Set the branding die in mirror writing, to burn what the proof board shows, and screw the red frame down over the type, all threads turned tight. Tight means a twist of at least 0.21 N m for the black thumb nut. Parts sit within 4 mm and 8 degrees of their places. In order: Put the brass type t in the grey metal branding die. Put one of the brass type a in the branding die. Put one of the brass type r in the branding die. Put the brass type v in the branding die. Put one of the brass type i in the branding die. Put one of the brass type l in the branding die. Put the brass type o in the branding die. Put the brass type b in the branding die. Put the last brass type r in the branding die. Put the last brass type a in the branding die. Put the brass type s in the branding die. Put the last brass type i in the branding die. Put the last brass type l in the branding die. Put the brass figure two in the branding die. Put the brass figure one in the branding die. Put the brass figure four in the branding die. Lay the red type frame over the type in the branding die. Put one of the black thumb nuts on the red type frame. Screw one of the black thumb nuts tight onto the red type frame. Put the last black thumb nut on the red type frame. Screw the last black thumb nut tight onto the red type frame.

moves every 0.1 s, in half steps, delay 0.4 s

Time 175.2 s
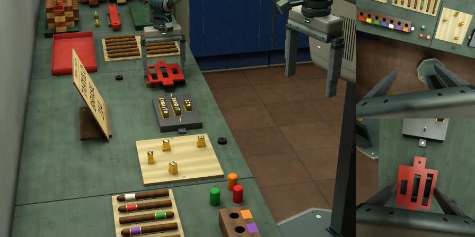C528 R482720744500600499401500484123e536642809 L574651565500600500449500586128e641603517

R520482395
R522484373e416464433 Le497500501
R524484361e405458415
R524486357e404454408
R527486356e405454398
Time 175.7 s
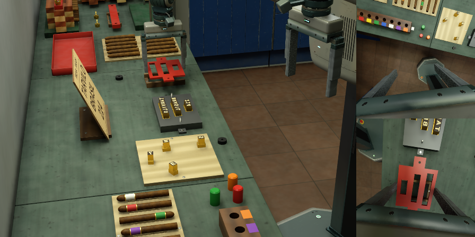C528 R483715737500600500401500484123e533640807 L574651565500600500449500586128e641603517

R528490354
R528490354
R527492356
R525494368
R521498384
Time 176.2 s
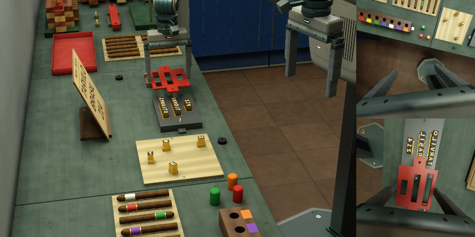C528 R487712710500600500401500484123e516633792 L574651565500600500449500586128e641603517

R517500412
R514506439
R509512466
R504520484
R503522495e493504487
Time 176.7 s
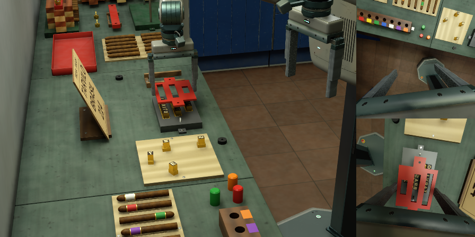C528 R492712684500600500401500484123e500627768 L574651565500600500449500586128e641603517

R502520501
R502512501
R502506501
R502502501
hold
